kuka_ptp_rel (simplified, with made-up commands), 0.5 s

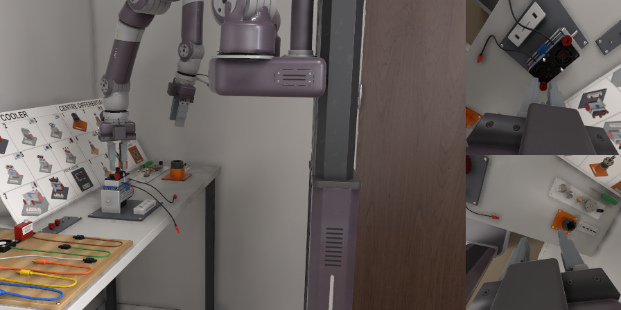R joints 23 6 61 110 4 -13 -58, 322 -305 984, 24 -12 -96, 48 -85 22, 52. L joints -35 63 26 64 0 28 156, 437 -77 878, 0 0 -100, 85 52 0, 19. Torso joints 858. Base. Camera -41 1166 1159, 12 -97 -19, -99 -12 1

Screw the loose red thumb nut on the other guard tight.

R: PTP_REL {A1 0.08, A2 -0.02, A3 0.03, A4 0.00, A5 -0.17, A6 -0.01, A7 0.09}
L: PTP_REL {A1 -0.14, A2 0.16, A3 -0.15, A4 -0.18, A5 -0.09, A6 0.35, A7 0.42}
L: GRIP(9.4)
